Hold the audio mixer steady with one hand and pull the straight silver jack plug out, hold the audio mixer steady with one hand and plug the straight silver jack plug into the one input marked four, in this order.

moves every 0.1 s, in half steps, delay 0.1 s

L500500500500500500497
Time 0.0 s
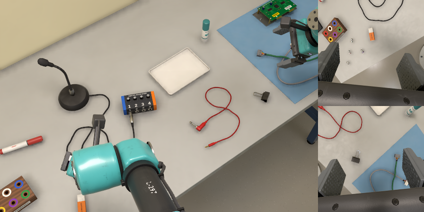C557 R581740451441578523496469595094 L454723351478589539593532481094

R486504504499500502500 L502506513503500500500
R464510508495498503496 L504514530507498495491
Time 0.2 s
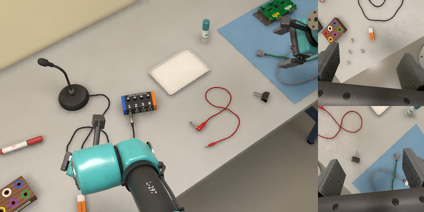C557 R581740451441578523496469595094 L454723351478589540593532482091

R437518514493496505500 L507526553511498494500
R413524515491496508500 L511536573518498492494
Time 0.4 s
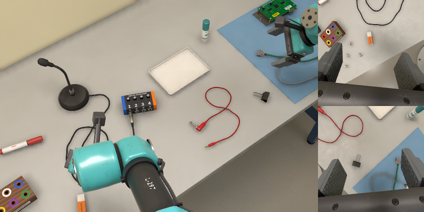C557 R573742452439577520495472596090 L455726357479588543594530484085

R400528514488494508500 L515546584519496490500
R397528512488494511495 L513544583519494490494
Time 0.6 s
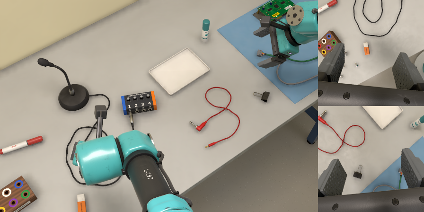C557 R565744454437576516495475597090 L456730364482586548595528486079

R396530507488494511500 L515546584520494489500
R394532501488494511500 L517548584520494489494
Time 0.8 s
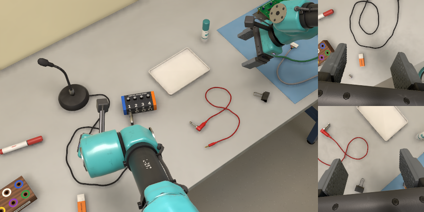C557 R551748455434574510493480598085 L458737376484582555597524492073

R395532496488494511500 L519548582520492489500
R397532493489492509495 L521548579520490489494
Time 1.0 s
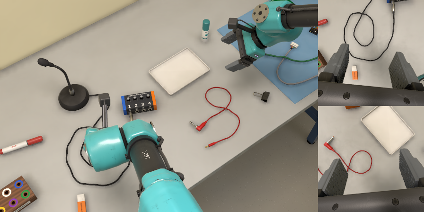C557 R539752454431572505491485598085 L460742385486578561598521496067

R396532489491492511500 L520552578522490490500
R398534486490494512500 L521554576520490489494
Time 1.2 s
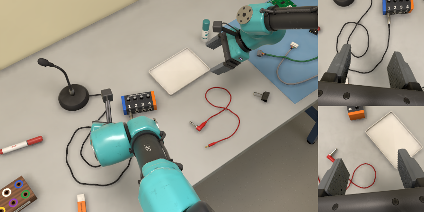C557 R527756453428570500488488599080 L462748394486574566599517502061

R415528485491494511500 L520546562518492489500
R438520486493496508500 L516534546514494493500
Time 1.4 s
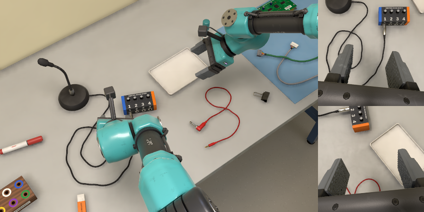C557 R518759451426567496487492599080 L464753401487570570599512506055

R452514488495496506500 L511528533510494495500
R457514489495496506497 L509526532508494497500
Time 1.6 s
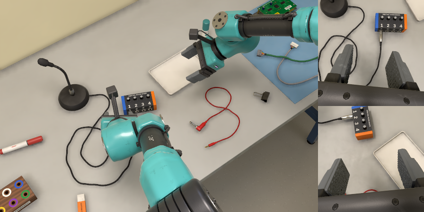C557 R512761449425565493485493599080 L466756405487567573599510509055

R457516489495498506500 L511526530508494497494
R457514489495498506497 L512528529510494495500
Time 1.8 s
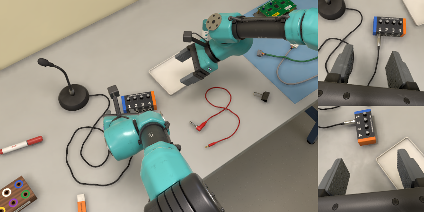C557 R507762448423563491484495599077 L467759408486565575599508511049

R458516485496496505500 L510528528510494495500
R458514485496496505500 L510528528507494495500
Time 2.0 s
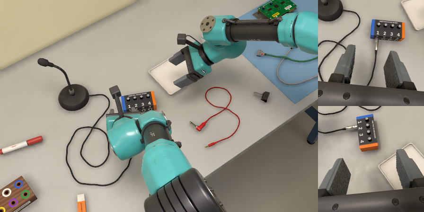C557 R503764446422562489483496598076 L468762411485563576599506514049

R456514486495496506500 L510528528507494495500
R461514487495496506500 L512526526508494497497
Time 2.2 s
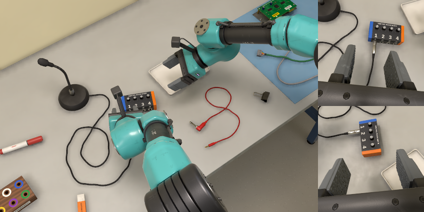C557 R498766445421560487482498598076 L469765415485561578599504516049

R466514487496498505500 L512524523507494495500
R469512487496498505500 L511522520507496495500
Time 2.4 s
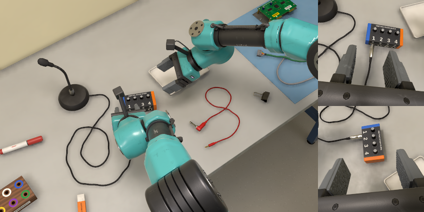C557 R494767443420559485481499598076 L470768417484559579598502519046

R475508489 L505516515505496497500
R488504495 L502508507
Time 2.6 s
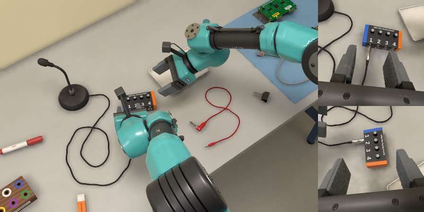C557 R492768442420558484480500598076 L471770419484558580598500520046

hold
hold
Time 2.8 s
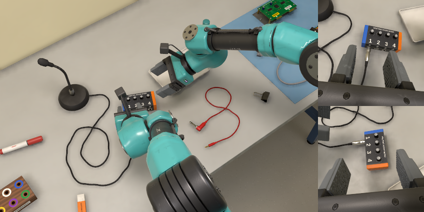C557 R491768442420557484480500598076 L471770419483558580598500520046

R461524496500500500496 L498528509500502500491
R423550491500502500493 L498558517502504501485
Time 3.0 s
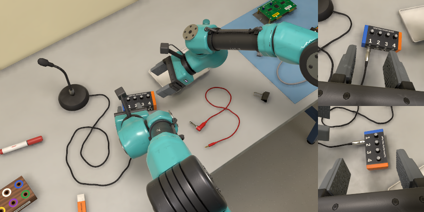C557 R488770442420557484480500598072 L471772420484558580598500520041

R414572489500504500500 L499578520500504500500
R433568495 L501576517500504500497
